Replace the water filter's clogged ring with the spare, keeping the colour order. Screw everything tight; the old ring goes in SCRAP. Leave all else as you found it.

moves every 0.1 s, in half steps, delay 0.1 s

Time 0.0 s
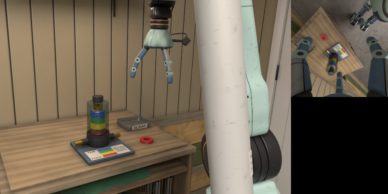C515 R509539473500600499445499417142t500418647i571541647m429541647e532470390

hold
B505499500
B518496500
B533492500
B542489500
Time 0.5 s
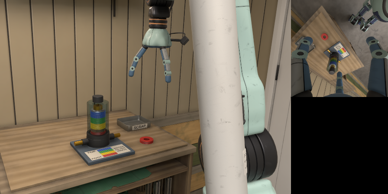C515 R507538476499600500445500417142t500418647i571541647m429541647e530470392

B541489500
B531492500
B514497500
hold
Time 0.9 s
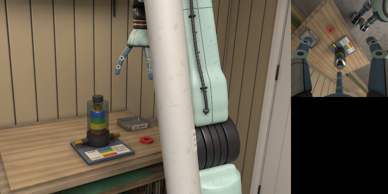C515 R494539490500600499445499417142t500418647i571541647m429541647e518470405

hold
hold
hold
hold
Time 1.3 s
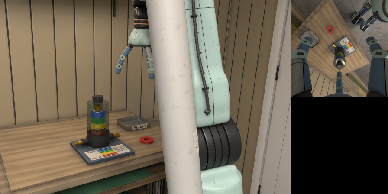C515 R495539489500600500445499417142t500418647i571541647m429541647e518470405

hold
R498502499500522500500t500504500i496498500m504498500
R493506502500548500500t500512500i490494500m510494500
R489508500500574500500i490494500m510494500
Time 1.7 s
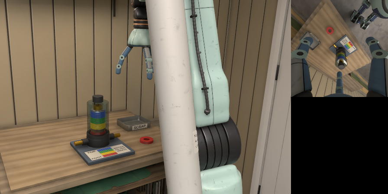C515 R495539489500600499436499424142t500421647i568539647m432539647e518470405

R487510500502594501500t500510499i491495499m509495499
R483510500502604501500t500506500i491495500m509495500
R480512502500606500500t500505500i490495500m510495500
R476514502500604500500t500505500i490494500m510494500
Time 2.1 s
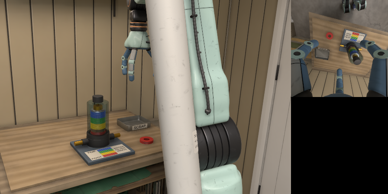C515 R492541489500600500401500484114t500433647i556532647m444532647e517470406

R474514501500600500500t500507500i490494500m510494500
R470516500499600502500t500508500i490494500m510494500
R467516503499602502500t500508500i490494500m510494500
R463514502500598500500t500508500i490494500m510494500
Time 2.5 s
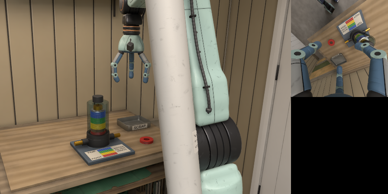C515 R486545489500600500418500557090t500442647i544525647m456525647e516470408

R461512501502596501500t500508500i490494500m510494500
R459512502501598503500t500509500i491495500m509495500
R459508502501600503500t500511500i495497500m505497500
R459506502499600502500t500512500i496498500m504498500
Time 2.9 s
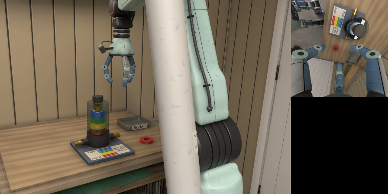C515 R477547490500600500478500597066t500452647i533519647m467519647e514472411

R460504501499598502500t500508500i499499500m501499500
R459502502500600500500t500509498i486492496m514492496
R459502502502602501500t500504500i499500500m501500500
R463502502502600501500t500511498i488493496m512493496
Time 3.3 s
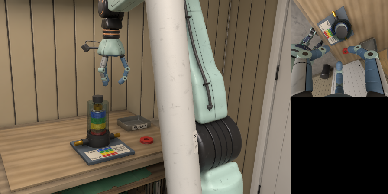C515 R468548490501600500551500586047t500464646i525515645m475514645e511473415

R466504501501600503500t500500501i506503502m494503502
R468506501501602503500i505503501m495503501
R472506501499604502500
R477508500499606502500
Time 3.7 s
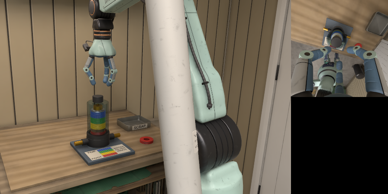C515 R461549490500600500596500527049t500466647i528516646m472516646e508475418

R483512500500606500500
R489512500500606500500
R491510501502600501500
R496508501502568501500
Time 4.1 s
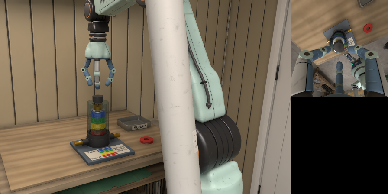C515 R457551490500600500587500451053t500465647i530517646m470517646e506476420

R498506499500536500500
R500504500
R500504500500502500500
hold
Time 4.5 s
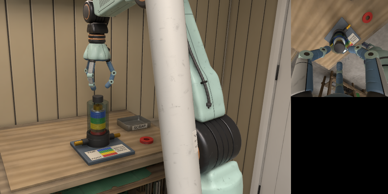C515 R457552491500600500572500431053t500465647i530517646m470517646e505476420

hold
hold
R500518500
R500536500
R499542502
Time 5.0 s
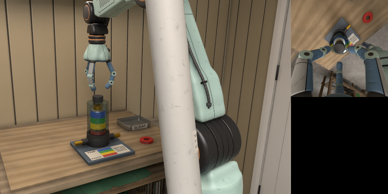C515 R457554490500600500572500431053t500465647i530517646m470517646e505476420

R499536502
R500528500
R500520500
R500510500
